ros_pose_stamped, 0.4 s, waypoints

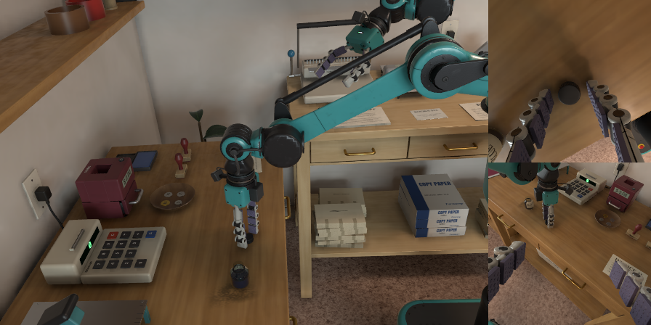R 526 -164 306, 68 48 -56, 54 -84 -6, 105. L 759 110 23, 0 1 -100, -43 -90 0, 46. Camera 661 931 724, 9 -85 -52, -99 -5 -9
right_pose: {position: {x: 0.5264, y: -0.1636, z: 0.3063}, orientation: {x: -0.850, y: -0.237, z: -0.444, w: 0.156}}
right_gripper: {position: 0.1046}
left_pose: {position: {x: 0.7595, y: 0.1096, z: 0.0226}, orientation: {x: -0.976, y: 0.218, z: 0.001, w: 0.003}}
left_gripper: {position: 0.0457}

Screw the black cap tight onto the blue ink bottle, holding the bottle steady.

right_pose: {position: {x: 0.5663, y: -0.0866, z: 0.2577}, orientation: {x: -0.852, y: -0.236, z: -0.441, w: 0.157}}
right_gripper: {position: 0.0659}
left_pose: {position: {x: 0.7599, y: 0.1098, z: 0.0235}, orientation: {x: -0.976, y: 0.217, z: -0.002, w: 0.002}}
left_gripper: {position: 0.0003}
